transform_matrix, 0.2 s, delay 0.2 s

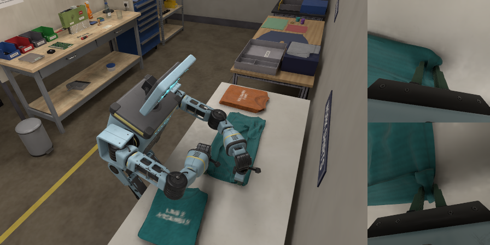R 401 47 816, 1 17 -99, 9 -98 -17, 23. L 610 58 815, -1 14 -99, 3 -99 -14, 24. Base. Camera 758 -874 2013, -36 68 -64, 89 44 -3
right matrix: 0.996 0.085 0.006 0.401 0.083 -0.982 0.167 0.047 0.020 -0.166 -0.986 0.816; gripper: 0.023
left matrix: 1.000 0.027 -0.005 0.610 0.028 -0.989 0.144 0.058 -0.001 -0.144 -0.990 0.815; gripper: 0.024
base: 0.000 0.000 0.000

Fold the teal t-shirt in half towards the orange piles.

right matrix: 0.996 0.088 0.011 0.401 0.083 -0.973 0.213 0.054 0.029 -0.211 -0.977 0.814; gripper: 0.011
left matrix: 0.999 0.032 -0.008 0.611 0.033 -0.981 0.193 0.067 -0.001 -0.194 -0.981 0.812; gripper: 0.011
